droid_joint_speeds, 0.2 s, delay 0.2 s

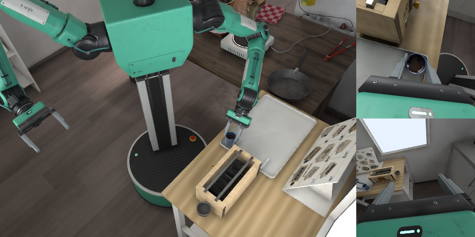R joints -1 143 -57 135 74 51 -162, 392 -436 427, 78 49 -40, 53 -85 -1, 110. L joints -26 49 -13 123 52 -45 151, 359 264 52, 37 -49 -79, -80 -60 0, 47. Torso joints 804. Base. Camera 1096 -146 1242, -61 13 -78, 29 96 -6

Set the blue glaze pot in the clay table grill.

[0.00, 0.00, 0.00, 0.00, 0.00, 0.00, 0.00, 0.00, -0.01, 0.10, 0.05, 0.15, -0.01, -0.06, 0.16, 0.66, 0.001, 0.000, 0.000, 0.00]
